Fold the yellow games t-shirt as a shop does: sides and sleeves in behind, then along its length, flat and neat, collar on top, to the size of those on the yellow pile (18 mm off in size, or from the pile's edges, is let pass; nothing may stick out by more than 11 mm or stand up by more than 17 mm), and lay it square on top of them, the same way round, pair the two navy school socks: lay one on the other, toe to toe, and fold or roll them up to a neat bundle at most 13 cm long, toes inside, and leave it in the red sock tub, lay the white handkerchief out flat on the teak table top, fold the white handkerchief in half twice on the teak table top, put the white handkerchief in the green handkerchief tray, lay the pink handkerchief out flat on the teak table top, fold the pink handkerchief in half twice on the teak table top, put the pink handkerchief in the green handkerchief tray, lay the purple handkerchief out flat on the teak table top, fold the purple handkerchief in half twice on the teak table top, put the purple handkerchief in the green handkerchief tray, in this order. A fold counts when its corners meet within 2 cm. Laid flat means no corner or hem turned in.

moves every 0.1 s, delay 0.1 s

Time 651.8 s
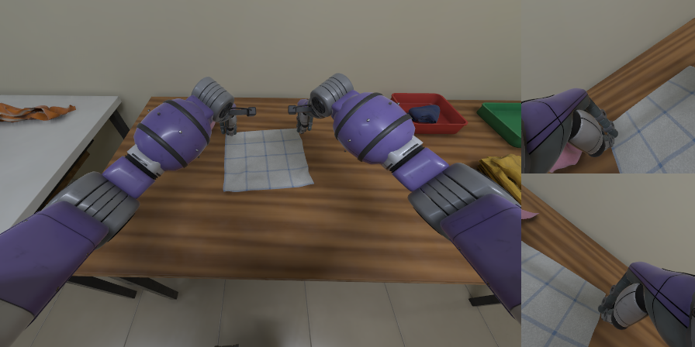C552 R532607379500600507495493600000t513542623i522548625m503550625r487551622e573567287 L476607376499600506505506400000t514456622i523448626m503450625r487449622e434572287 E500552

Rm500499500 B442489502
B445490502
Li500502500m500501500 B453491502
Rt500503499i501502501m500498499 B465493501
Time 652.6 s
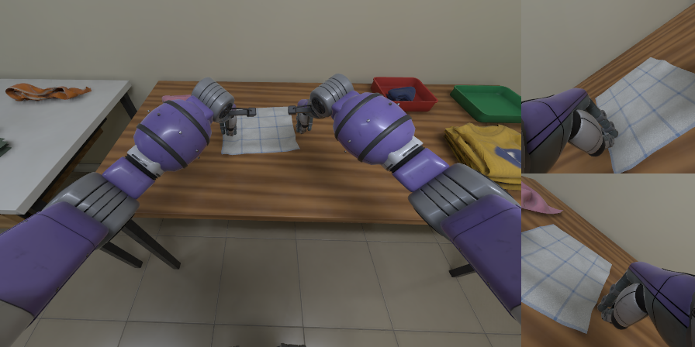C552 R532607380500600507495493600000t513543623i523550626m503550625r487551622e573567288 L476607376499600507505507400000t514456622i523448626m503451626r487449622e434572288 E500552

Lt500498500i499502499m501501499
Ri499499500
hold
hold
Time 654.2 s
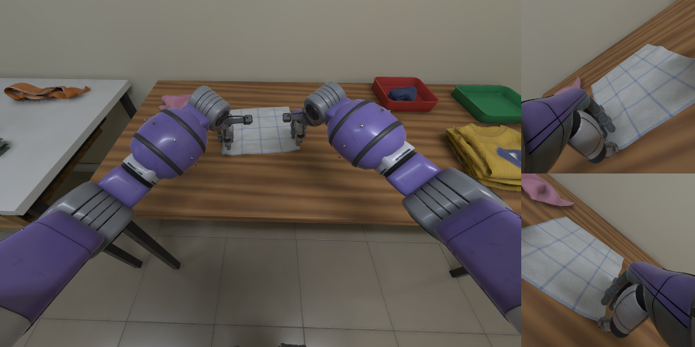C552 R528613374500600498492502600018t513530624i522564626m504563625r487563622e571569287 L473613369500600498508498400016t514469624i522438627m504439625r487438622e432575285 E500552

R498510498496499500500t501493500i500507500m500507500r500507500 L499511496497499500500t501506500i500494499m500493500r500493500
R499510499497499500500t501498500i500502500m500502500r500503500 L499510498497499500500t500501500i500499499m500499500r500499500
R500511500t501493501i500507500m500507500r500508500 L500510500t500506500i500494500m500494500r500494500
R500511500t500498500i500502500m500502500r500502500 L500509500t500502500i500498500m500498500r500498500
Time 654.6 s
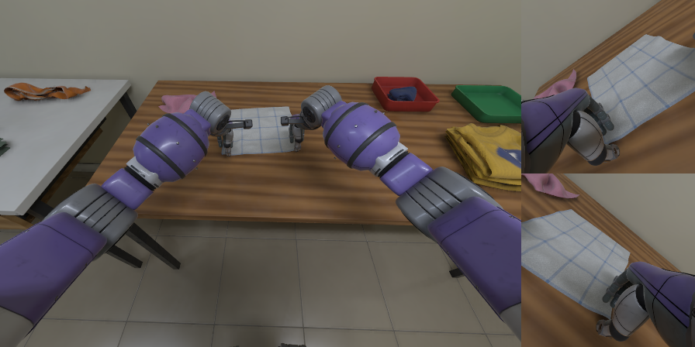C552 R528618373501600493491507599029t515525624i521569626m504569625r487570622e569569288 L473618368500600493509493401024t515473624i521434625m504434625r487433622e432575284 E500552

R500509500t500493500i500507500m500507500r500507500 L500509500t500507500i500493500m500493500r500493500
R499508500t500499500i500501500m500502500r500501500 L499509500t500502500i500499500m500499500r500499500
R499508500t500494500i500506500m500506500r501506500 L500508500t500506500i500494500m500494500r500494499
R500507500t500495500i500505500m500505500r501505500 L500506500t500508500i500492500m500492500r500492499
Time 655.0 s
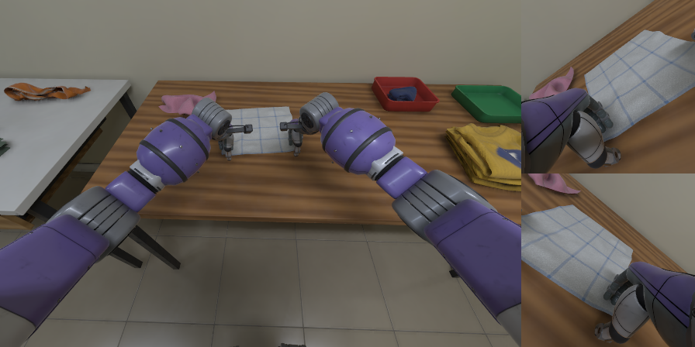C552 R528622373501600493491507599040t515519624i521574626m504575625r487575622e568570287 L473622368500600493509493401034t515478624i521429626m504429625r487428622e433576284 E500552

hold
Rr500502500 L500502500i500496500r500496500
hold
hold
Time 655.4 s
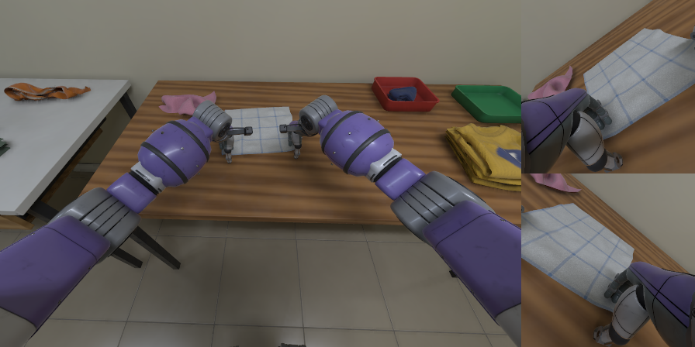C552 R528623373501600494491506599049t515515624i521579626m504579625r488580622e568571287 L473623368500600493509493401050t514485624i521421625m504421625r487420621e434577283 E500552

Ri499501500
R500501499 L500501499
R500501497499500500500m501501500 L500501497
R500502494i500501500 L500501494499501499500
R500502487499500501500 L500502489
R500502480 L499502484
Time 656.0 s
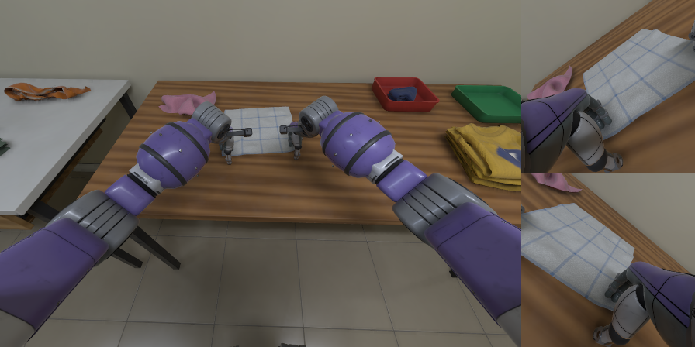C552 R527623371501600493491507599051t515514624i520580625m505580625r488580622e568571286 L473623366501600493508493401050t514486624i521420626m504420625r487420621e433578283 E500552

R500502474499501500500 L499501478500501500500
R500502470 L499501474499502500500
R499502466499502500500i500499499m499499500 L499501471499502500500
R500501463499502500500i501498499 L499501468499502500500
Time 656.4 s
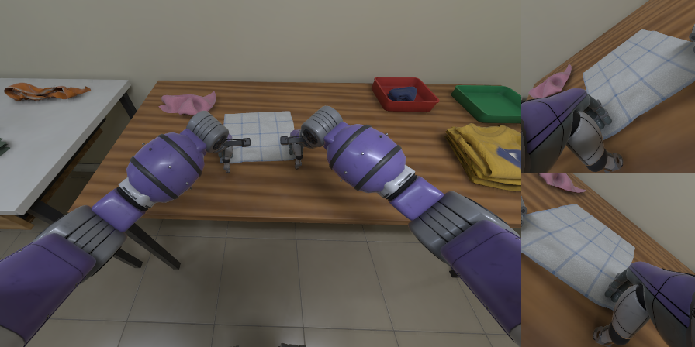C552 R527623360500600493493507600051t515514624i521581625m505580625r488580622e575575281 L473623356501600493506493400050t514486624i521420626m504420625r487420621e428581277 E500552

R500501461499502500500 L498501466499502500500m501501500
R499501459499503500500i500500501 L498501464499502500500
R499501459499503500500m500500501 L498501464499502500500
R499501460499502500500 L498501465499502500500
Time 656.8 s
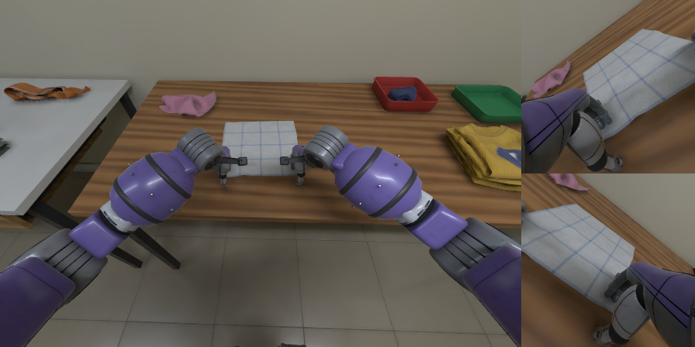C552 R527623343500600494496506600050t515514624i521580625m504580625r488580622e582580272 L472623342501600494503494400050t515486624i521420626m505421625r487420621e420585269 E500552

R499501461499502500500m500499501 L499501466499502500500i500501499
R499502463499502500500 L499501467499503500500m499500500
R499502466499502500500 L499501470
R500502469 L499501473499502500500i500500501
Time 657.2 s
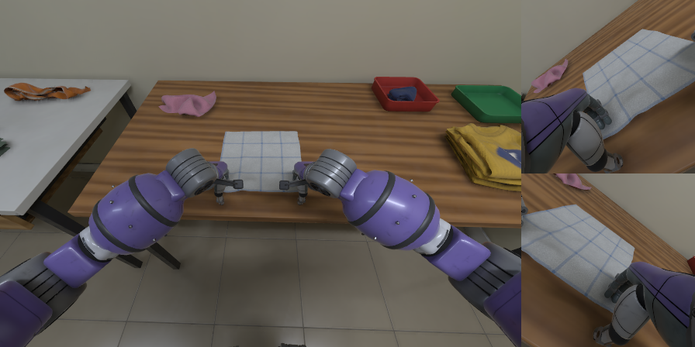C552 R526623328499600494499506600050t515514624i521580626m504579626r488580622e588583263 L472623328501600493500493400050t515486624i521421625m504421625r487420621e414588260 E500552

R500501475498501500500m501500500 L499501478
R500502480499501500500 L499501482500501500500
R500503483505501499500 L499503484505501500500
R499505484510501499500 L499505485511500500500
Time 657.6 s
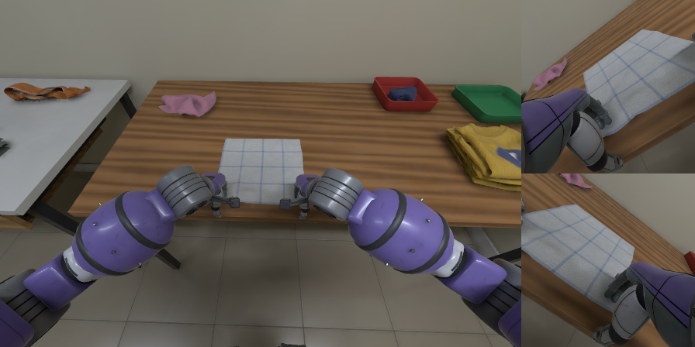C552 R526623318499600495501505600050t515514624i521580626m504579625r488580622e590585257 L471623319501600495498495400050t515486624i521420626m504421625r487420621e411588254 E500552

R499505485514501500500 L500505485514500500500
R500506486515501500500 L500505486515501500500
R500506487516500500500m499499500 L500506487516500500500i500500499
R500506488517500500500 L500506488517500500500
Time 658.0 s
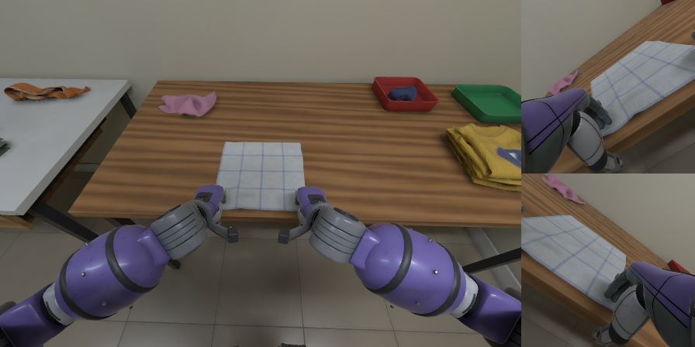C552 R526624312500599516502484599050t515514624i521580626m505580626r488580622e593587248 L471625314501599516498516401050t515486624i521421626m504420625r487420621e406590243 E500552

R500507488518500500500 L500507488518500499500
R499507489518500499500m500499499 L500507490518500499500
R500508491518500499500 L500507491518500500500i500500501
R500508492519500500500m500499499 L500508492519500500500
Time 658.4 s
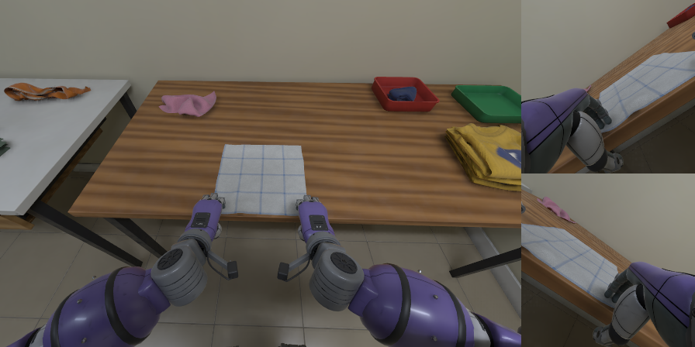C552 R526627309501591540502460591050t515514624i521580626m504579625r488580622e595589236 L471627310501591541498541409051t515486624i521421625m504420625r487420621e405591230 E500552

R500507493518500500500m500499500 L500508494518500499500
R499507494518500500500 L500507494518500499500
R499507496517500499500 L500507496517500500500
R499507497516500499500 L501507497517500500500
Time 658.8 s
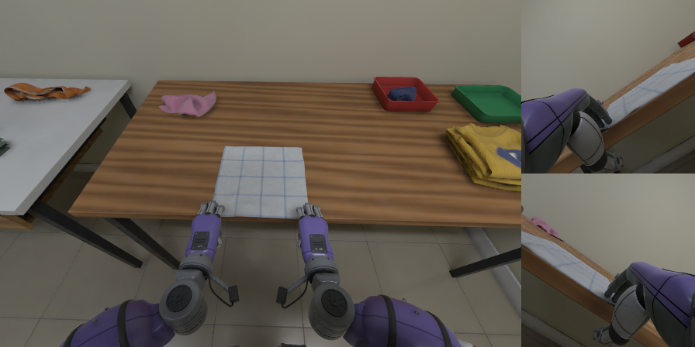C552 R526629307501577563502437577050t515514624i521580626m504579625r488580622e594591228 L471629308502578563499563422051t515486624i521420626m504420625r487420621e406592220 E500552

R500507499515500500500 L501506498515500500500i500501499
R500506500513500500500 L501505500513501499500
R500504501508500500500i500498499 L500504501508501499500i500502499m501502500
L500502501503500500500
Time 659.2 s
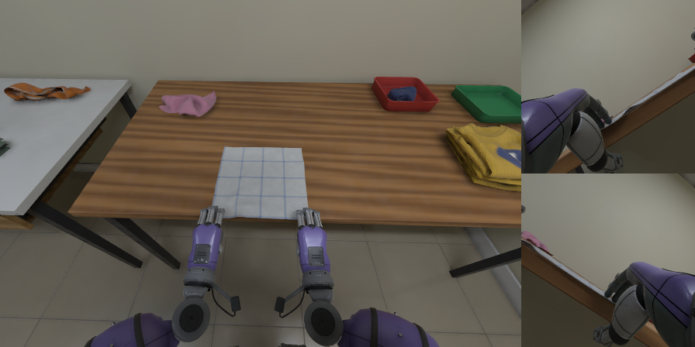C552 R526631307501563578502422563051t515514624i521581626m504580625r488580622e590594225 L471631308503563578499578437051t515486624i521420625m504420625r487420621e409594216 E500552

L500501500i500501500
Rm501499501 Lm500502500
R500500500i500498500 L500500500500500500500i500501501
R500498500500500499500 L500498501
R500495501m500498500 L500495502
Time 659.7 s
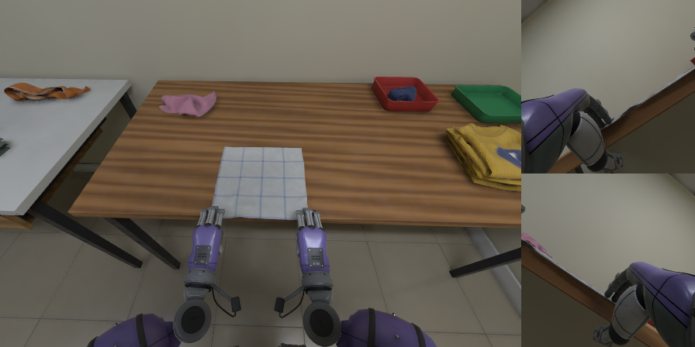C552 R526631307501562579502421562050t515514624i521580625m504580626r488580622e590594225 L471630308502562579499579438051t515486624i521421625m504420626r487420621e410595217 E500552

R500495505 L500496506
R500498509i500501500m499500499 L500498509i500499500m500499500
R500502507 L500501507
R500503502 L500503502
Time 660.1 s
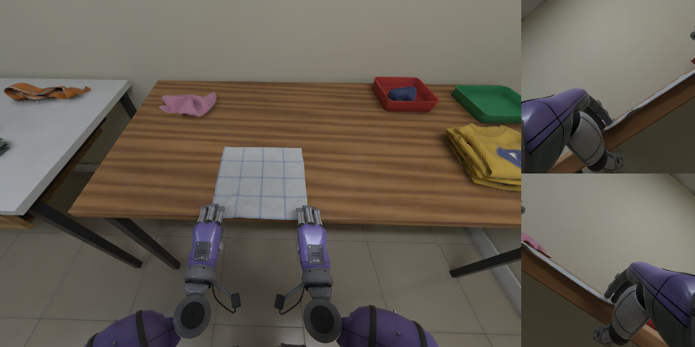C552 R526629309502562579501421562049t515514624i521578625m504578626r488580622e590594226 L471629310502562579499579438049t515486624i521421626m504422625r487420621e410595218 E500552

R500503500 L500504500
R500503500t500503500i500498500m500498500r500497500 L500504500t500497500i500503500m500502500r500503500
Rt501508499i500496500r500494500 L500501500t501492499i500504499r500506500e499500503
R500499500t500502500i500498500r500498500 L500499499t500498500i500503500r500502500e498499503
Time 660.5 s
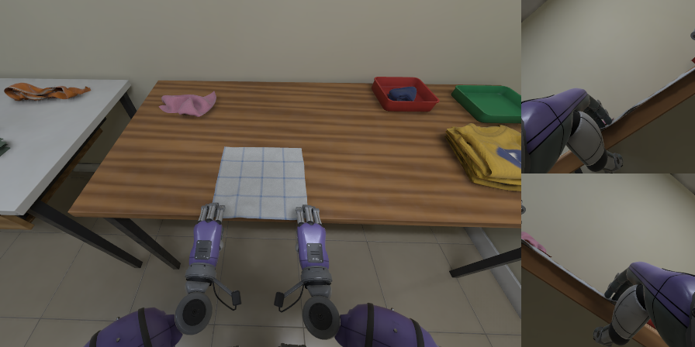C552 R526630310502562579501421562049t515515624i521579625m504579625r488579622e589594226 L471630311502562579499579438050t515485624i521421626m504421625r487421621e411595218 E500552

R500498499r500497500 L499499499t500498500r500504500
R500498499t500511499i500493500m500496500r500497500 L500498499t501487498i500509499m500505499r500504500
R500498499t500501500i500499500m500498500r500497500 L500498499t500499500i500502500m500503500r500502500
R500498499t500503500i500496500m500495500r500495500 L500498499t500497501i500505500m500505500r500505500
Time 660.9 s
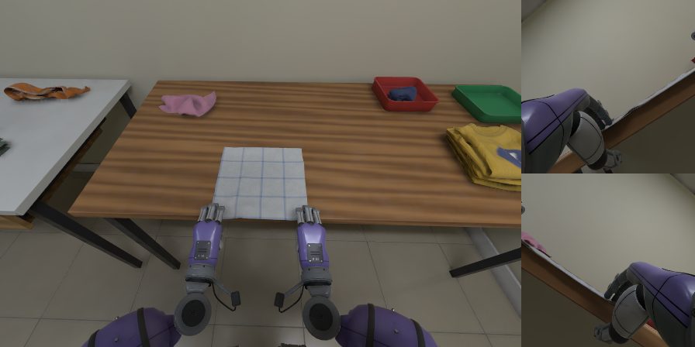C552 R526630309502562579501421562041t515520624i521576625m504576625r488575622e590594226 L471630310502562579499579438040t515479624i521424626m504423625r487426621e410595218 E500552

R500498499t500501500i500496500m500495500r500495500 L500498499t499500501i500505500m500504500
R500497499t500503500i500493500r500495500 L500497500m500505500r500505500
R500497499i500496500m500495500r500496500 L500497499t500496500i500506500m499505500r500504500
R500498500t500502500i500496500m500495500r500495500 L500498499t500496500i500505500m499505500r500505500
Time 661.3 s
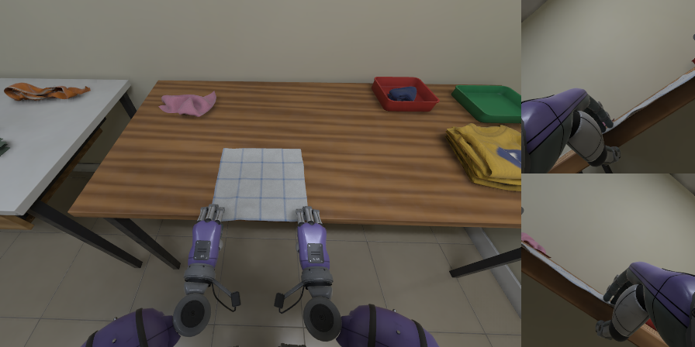C552 R526629309502562579501421562032t515524624i521571625m504571625r488569622e590594225 L471629310502562579499579438031t515475624i521429625m505429625r487431621e409594218 E500552

R500498500t500503500i500496500m500495500 L500498499t500496500i500505500m500505500
R500497499i500496500m500495500r500494500e502498503 L500498500t500496500i500506500m500505500r500505500
R501497499t500503500i500496500m500495500r500494500 L500498499t500496500i500506500m500505500r500505500
R500498500t500503500i500496500m500495500r500494500 L500498499t500496500i500506500m500506500r500505500
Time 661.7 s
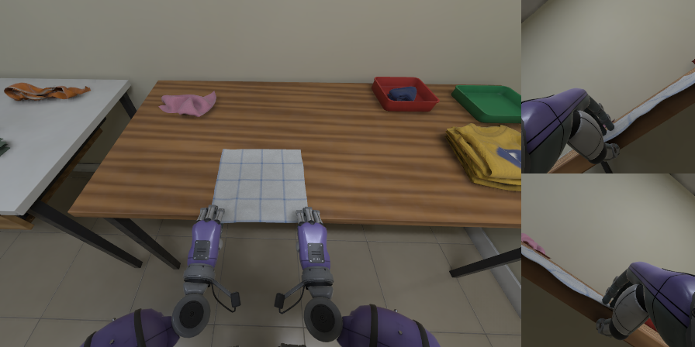C552 R526628309502562579501421562023t515527624i521566625m504565625r488563622e590594226 L471628310502562579499579438021t515471624i521435626m504434626r487437621e409594218 E500552

R500498500t500503500i500496500m500495500r500494500 L500498500t500495500i500507500m500506500r500505500
R500497500t500503500i500496500m500494500r500494500 L500498501t500495500i500508499m500506499r500505500
R500498501t500504500i500496500m500494499r500494500 L500498501t500495500i500509499m500507499r500505500
R500499502i500496500m500494499r500494499 L500499501t500495500i500509499m500507499r500505500
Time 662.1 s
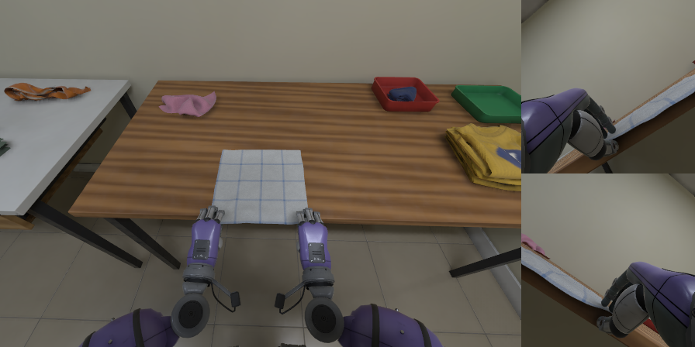C552 R526627308502562579501421562015t515530624i521561625m504560626r488556622e591593226 L471627310502562579499579438010t515465625i521440626m504440626r487443622e409594218 E500552

R500499501t500504500i500495500m500494499r500494499 Lt500495500i499508499r500505500
Rt500504500i500495500m500495500r500494499 Lt500494500i499504499m500506500r500505500
Rt500504500i500495500m500495500 Lt500492499m500507499r500506500
Rt499504500i500495500m501494500 Lt500491499m500505499
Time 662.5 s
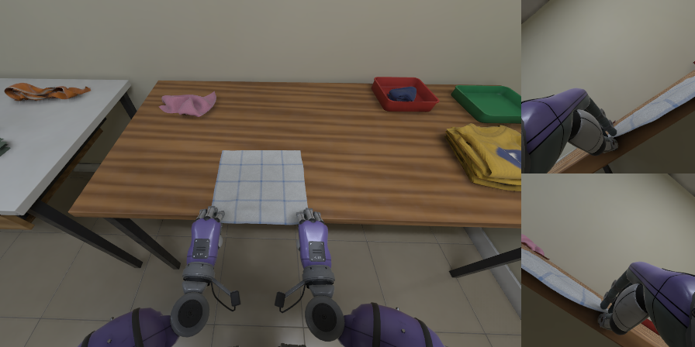C552 R526626309502562579501421562005t516535624i521555625m503555626r487551622e591593226 L471626310502561579499579439004t515463626i521444627m504445626r487448622e409594218 E500552

Rt499504500i500494499m501493499 Lt500491498i500505498m501504498r501503499
R500503500t500504501i500493499m500498499r500499500 Lt501488496i499510497m501506497r501504498
Rt500505500
Rt500507500i500497499m500499498 Lr501504498
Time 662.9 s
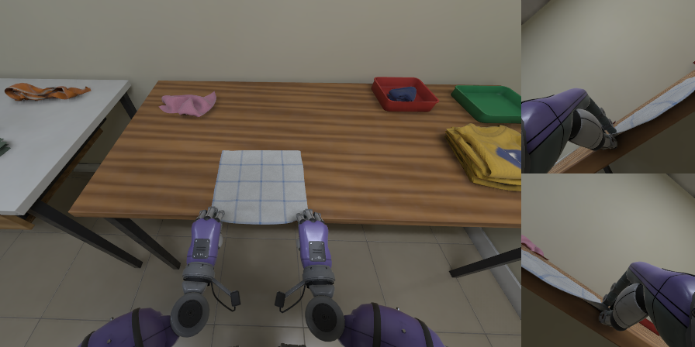C552 R526625309502561579501421561000t515538625i521553626m504553627r487548622e591593226 L471626310502561579499579439001t515460626i521443627m504445627r487449623e409594218 E500552

Rt500508499
Rt500509498i499494498m501497499r500499500
Rt501511496i499491497m500495498r500498499
R500502501 L500502501
R500497501497500500500 L499497501497499500500
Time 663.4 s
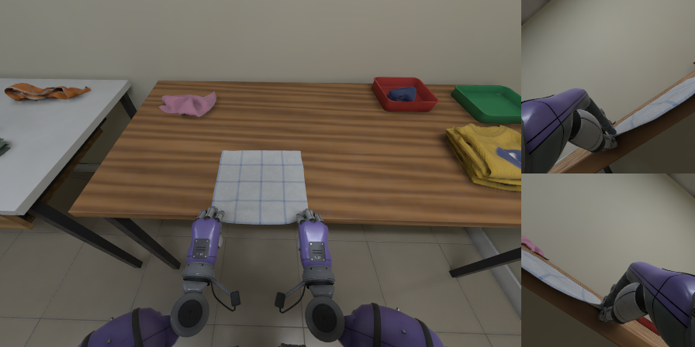C552 R526625309502561579501421561000t515540626i521552626m504553626r487548622e591593226 L471625310502561579499579439001t514461626i521445627m504446627r487450622e409594218 E500552

R500491501494500500500 L499491502494499501500i500509497
R500486503493500500500 L500486503492500501500
R500484505492500501500 L500483504492500500500i500509497
R501483506490500501500t501512496i499492497m501497499 L500482506490499500500t501488496m501506498
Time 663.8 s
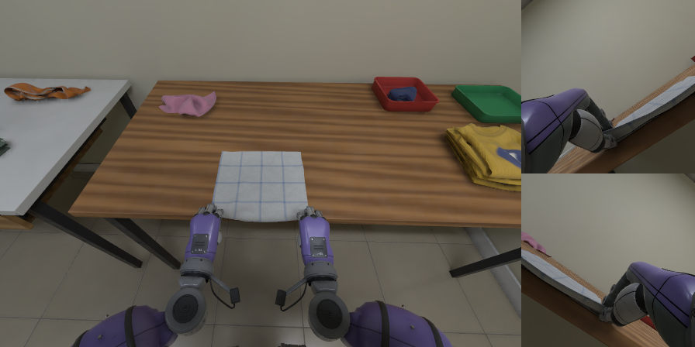C552 R526622309502567574501426567000t515540625i522551626m503551625r487546621e593592226 L471622311501567574498574433000t515460625i521446627m504447626r488453621e408593218 E500552

R501482508488500500500t501513496i499491497 L500482508488499500500t501487495i499510496
R500481512486500500500t501514495r501499500 L500482512486500500500t501485495m500506497
R500480516484500500500t501516494i498490496m500496498 L500481517484500500500t501484494i498511496
R500481521482500500500t501517494e498497533 L501481521482500500500t502483494m500507496r500501500e501499541
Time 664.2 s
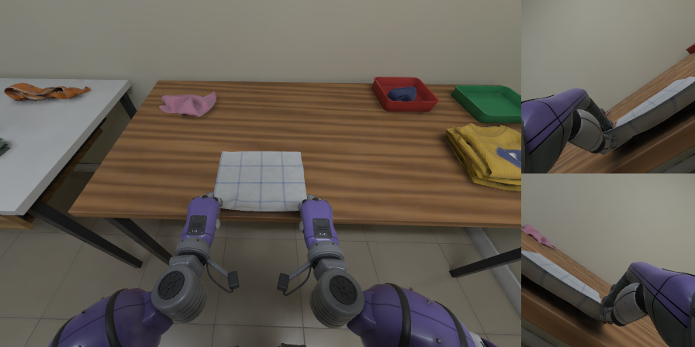C552 R526615312501578562502438578000t515540625i522550626m504550625r487546621e594591231 L471615314501579562499562422000t515460625i522446626m504447627r488453621e407593223 E500552

R500483523481500501500t501517493i498488495m500496498e495496539 L501482523481500500500t502482494i499512496
R500485525481500501500t502518493m501496498e492495540 L501484524481501501500t502481493i499513495
R501488524482500500500t502519493i498487495m501495498e490493538 L501488523481501501500t503480492i499514494m501507496r500501500
R500490524482500500500t502519493i497487495e488492537 L501491524482500500500t502480492i498515494m501508496
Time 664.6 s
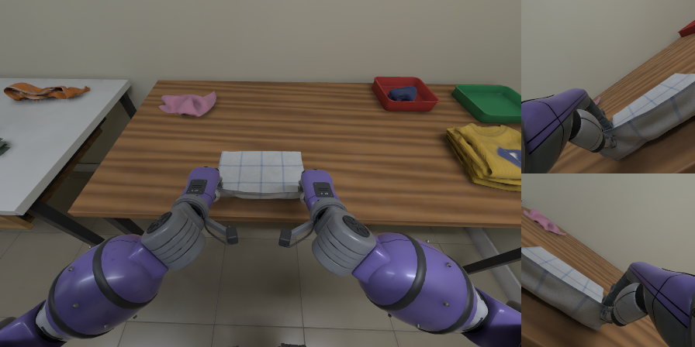C552 R527608321501592539502461592000t515542624i523551626m504549625r488545621e592589246 L471608322500592539498539408000t515459625i522445627m503447626r488454621e409592241 E500552

R500492525483500501500t502520492i497486494r500499499e487491536 L501492525483500500500t503479491r501501499
R500494527483500501500t502521491i497485494m501495497 L500493526483500500500t503478491i498516494
R501494528483500501500t502522490i496485493m501494497 L500494527483500500500t503477490i498517493m501509495
R501496527483500501500t502522490 L501496527483500500500t503476489i498518492
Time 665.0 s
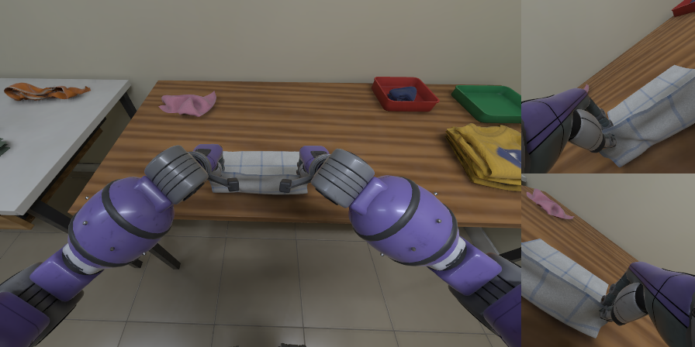C552 R527605331501599514502486599000t516544624i525549625m504549625r488544620e587585261 L471605332500599514498514401000t515458625i522445627m503447626r488455620e415589259 E500552

R501498525484500500500t502523489 L501497524485500500500t503475489i498519492m501510495
R500498515490500500500t502524489i493486493m500493496 L500498515491500500500t503474488
R500499505t502524488i493485493 L500500505497500500500t504474488i498521492m502510495
Rt503525488i493484493m500492496 L500500500t504472487i498521491
